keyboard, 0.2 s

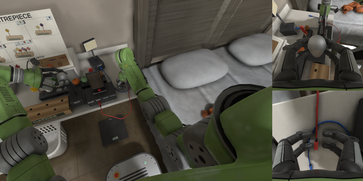R -58 672 489, 0 100 0, -98 0 -19, 22, tips 19 -19 130, 18 19 130, -18 19 131, -18 -19 131. L -353 475 381, 67 64 37, 48 0 -88, 35, tips 19 24 147, 18 -28 147, -18 -30 147, -18 26 147. Base. Camera 671, 0 83 56, 100 0 0

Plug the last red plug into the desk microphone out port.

R> x7 index 0 -2 0 middle 0 -2 0 ring 0 3 0 L> x27 thumb 0 -10 -5 index 0 22 -8 middle 0 22 -8 ring 0 -22 -7
